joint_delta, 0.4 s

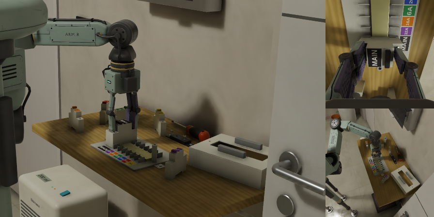R joints -53 109 74 122 -114 -93 39, 596 -80 71, 0 0 -100, -93 36 0, 51. Torso joints 618. Base. Camera -564 -898 543, 82 49 -29, 52 -85 3

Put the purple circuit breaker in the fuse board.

R503510478485481482502508 B500500500
